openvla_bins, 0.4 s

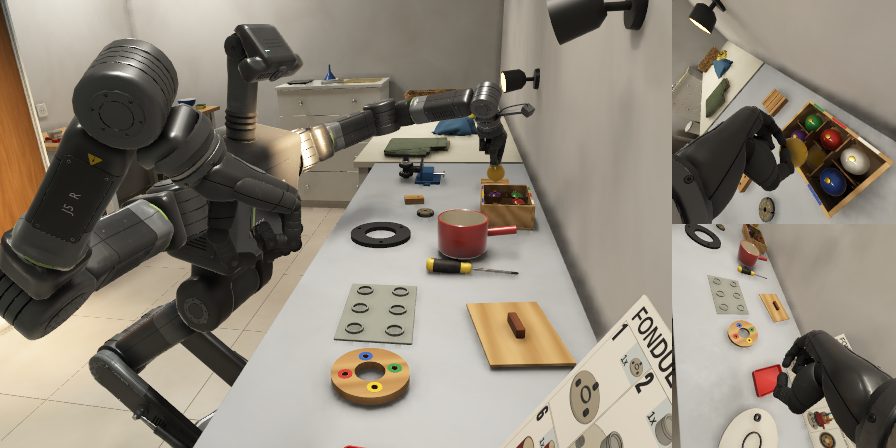R -79 47 548, 5 93 35, 85 -23 48, 1, tips 18 34 107, 19 59 108, 7 43 74, -10 40 66, -22 39 60. L 453 -165 1440, 5 94 35, -47 33 -82, 1, tips 18 -34 106, 19 -56 108, 7 -44 68, -10 -41 60, -21 -40 54. Base. Camera 1316, -5 -93 -35

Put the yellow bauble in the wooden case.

128 128 128 128 128 128 4 128 128 128 128 128 128 128 128 128 128 128 128 128 128 128 129 136 133 128 126 127 0 128 128 128 128 128 128 128 128 128 128 128 128 128 128 128 128 128 128
